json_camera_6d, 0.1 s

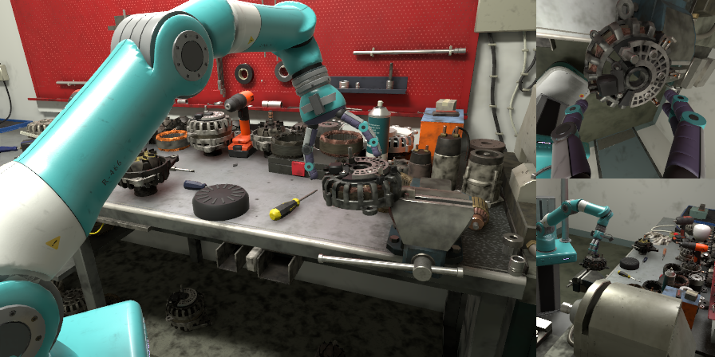R 125 -31 626, 39 91 10, 87 -34 -35, 97, tips 0 -57 123, 10 55 124, -10 55 124. Camera 409, -5 -93 -37
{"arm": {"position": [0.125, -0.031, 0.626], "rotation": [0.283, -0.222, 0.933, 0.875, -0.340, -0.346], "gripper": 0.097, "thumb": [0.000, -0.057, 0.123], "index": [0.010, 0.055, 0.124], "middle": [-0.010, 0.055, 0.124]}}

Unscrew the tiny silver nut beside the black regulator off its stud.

{"arm": {"position": [0.125, -0.030, 0.626], "rotation": [0.283, -0.222, 0.933, 0.875, -0.340, -0.346], "gripper": 0.081, "thumb": [0.000, -0.048, 0.122], "index": [0.010, 0.044, 0.123], "middle": [-0.010, 0.044, 0.123]}}
